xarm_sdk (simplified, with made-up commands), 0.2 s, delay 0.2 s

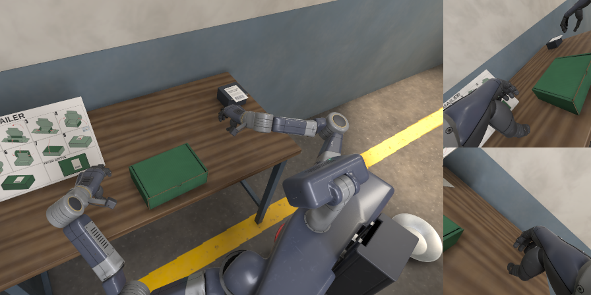R 569 -252 168, 36 -6 -93, 92 -13 36, 35, tips 15 22 124, 21 72 125, 4 72 125, -12 72 122, -27 75 109. L 615 285 189, 18 -31 -93, -67 66 -35, 70, tips 15 -4 124, 21 -89 125, 4 -89 125, -13 -90 122, -28 -92 108. Base. Camera -3 489 1085, 40 -52 -75, -72 -69 9
right.set_servo_cartesian([568.7, -251.7, 167.9, 158.8, 0.7, 81.4])
right.set_gripper_position(310)
right.move_thumb(15.3, 21.7, 124.4)
right.move_index(21.0, 71.7, 125.3)
right.move_middle(4.1, 71.7, 125.5)
right.move_ring(-12.4, 72.4, 121.8)
right.move_little(-27.2, 74.6, 109.0)
left.set_servo_cartesian([614.7, 285.3, 189.0, -159.7, -5.0, -136.5])
left.set_gripper_position(621)
left.move_thumb(14.7, -3.9, 124.3)
left.move_index(20.9, -89.1, 125.5)
left.move_middle(4.0, -89.0, 125.4)
left.move_ring(-12.6, -89.7, 122.0)
left.move_little(-27.6, -91.7, 108.4)
base.move(0.0, 0.0, 0.0)

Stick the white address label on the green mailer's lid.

right.set_servo_cartesian([594.2, -345.9, 163.6, 151.2, 0.5, 79.5])
right.move_thumb(15.4, 21.4, 124.5)
right.move_index(20.9, 72.0, 125.7)
right.move_middle(4.1, 71.4, 125.6)
right.move_ring(-12.5, 72.9, 121.9)
right.move_little(-28.0, 74.5, 109.0)
left.set_servo_cartesian([614.8, 285.1, 188.7, -159.7, -5.0, -136.5])
left.set_gripper_position(627)
left.move_thumb(14.8, -3.6, 124.4)
left.move_index(20.8, -89.5, 125.3)
left.move_middle(4.1, -89.2, 125.5)
left.move_ring(-12.6, -89.9, 122.0)
left.move_little(-27.8, -91.7, 108.3)
